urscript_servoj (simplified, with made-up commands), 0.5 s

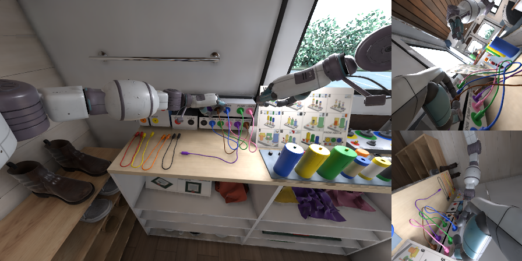R joints 151 75 -99 120 102 -48 -54, 708 -280 253, 64 -6 -77, 9 100 -1, 14, tips 24 34 133, 26 82 135, 8 55 93. L joints 131 30 -106 83 9 23 60, 875 -122 136, 39 -60 -70, 11 78 -62, 0, tips 25 -44 134, 28 -72 135, 9 -56 78. Torso joints 288. Base. Head 0 35. Camera 263 -1 454, 81 0 -58, 0 -100 0
right: servoj([2.6301, 1.3130, -1.7328, 2.0902, 1.7820, -0.8332, -0.9374])
right: rq_move(226)
right: set_thumb([0.024, 0.034, 0.133])
right: set_index([0.026, 0.082, 0.135])
right: set_middle([0.008, 0.055, 0.093])
left: servoj([2.2805, 0.5288, -1.8496, 1.4571, 0.1538, 0.4070, 1.0461])
left: rq_move(255)
left: set_thumb([0.025, -0.044, 0.134])
left: set_index([0.028, -0.072, 0.135])
left: set_middle([0.009, -0.056, 0.078])
set_torso([0.288])
set_base([0.000, 0.000, 0.0000])
set_head([-0.0017, 0.6194])

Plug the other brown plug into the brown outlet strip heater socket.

right: servoj([2.6297, 1.3119, -1.7331, 2.0896, 1.7814, -0.8329, -0.9369])
right: rq_move(225)
right: set_thumb([0.025, 0.034, 0.133])
left: servoj([2.2803, 0.5236, -1.8492, 1.4427, 0.1537, 0.4143, 1.0472])
left: set_thumb([0.030, -0.071, 0.117])
left: set_index([0.033, -0.047, 0.117])
set_base([0.000, 0.000, 0.0004])
